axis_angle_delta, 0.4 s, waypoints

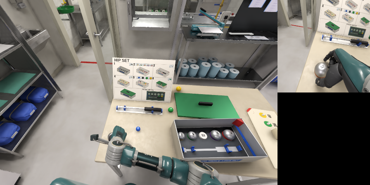R 320 265 23, -2 44 -90, 100 4 0, 42, tips 15 8 124, 15 86 125, 6 43 74, -10 40 66, -22 39 59. Base. Camera 126 27 693, 63 24 -74, 36 -93 0

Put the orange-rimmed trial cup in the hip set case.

position: 0.0 0.0 -0.3; rotation: 0.48 0.83 0.27 0.1; gripper: 3.5; thumb: 0.0 0.6 0.0; index: 0.0 -0.5 0.0; middle: 0.0 0.0 0.0; ring: 0.0 0.0 0.0; little: 0.0 0.0 -0.1
base: 0.0 0.0 0.0
